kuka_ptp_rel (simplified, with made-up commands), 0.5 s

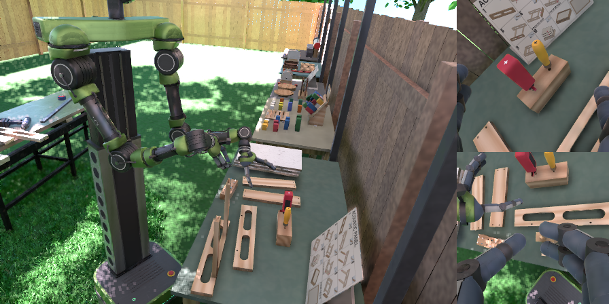R joints -27 23 96 64 -92 87, 527 184 1221, 21 57 -80, 64 -70 -32, 14, tips 0 -16 146, 12 15 146, -12 15 146. L joints 38 1 99 45 -93 10, 563 412 1072, 85 4 -53, -25 -85 -47, 126, tips 0 75 146, 12 -74 147, -12 -73 147. Torso joints 832. Base. Camera 1295 -676 1867, -59 66 -46, 73 69 6

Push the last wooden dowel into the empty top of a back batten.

R: PTP_REL {A1 -6.41, A2 8.15, A3 -8.37, A4 -14.82, A5 -7.32, A6 13.25}
R: GRIP(14.0)
L: PTP_REL {A1 -0.12, A2 -0.04, A3 0.03, A4 -0.02, A5 0.09, A6 0.07}
L: GRIP(125.7)
